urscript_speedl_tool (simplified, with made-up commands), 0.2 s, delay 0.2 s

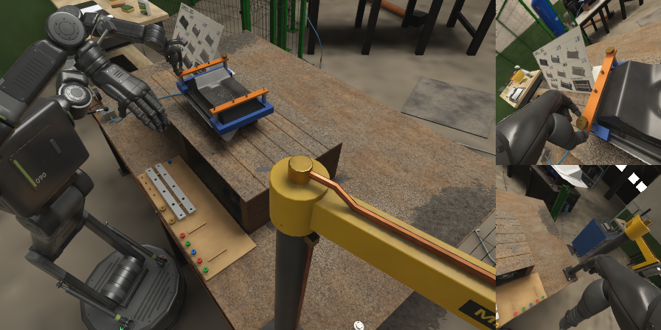R -273 451 595, 0 100 0, 94 0 -33, 96, tips 15 -12 123, 21 106 124, 4 106 125, -13 107 122, -28 104 102. L -338 693 1242, 1 100 1, -15 1 -99, 17, tips 14 -25 125, 16 -69 126, 6 -44 75, -9 -41 67, -21 -40 61. Base. Camera 1090, -4 73 69, 100 5 0

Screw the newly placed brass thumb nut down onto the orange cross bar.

right: speedl(in_tool([0.000, 0.000, 0.000, 0.00, 0.00, 0.00]), a=5)
right: rq_move(0)
right: set_thumb([0.000, 0.000, 0.000])
right: set_index([0.000, 0.000, 0.000])
right: set_middle([0.000, 0.000, 0.000])
right: set_ring([0.000, 0.000, 0.000])
right: set_little([0.000, 0.000, 0.000])
left: speedl(in_tool([0.000, 0.000, 0.000, 0.00, 0.00, 0.00]), a=5)
left: rq_move(255)
left: set_thumb([-0.005, -0.015, -0.003])
left: set_index([0.001, 0.010, -0.002])
left: set_middle([0.000, 0.000, 0.000])
left: set_ring([0.000, 0.000, 0.000])
left: set_little([0.000, 0.000, 0.000])
set_base([0.000, 0.000, 0.00])
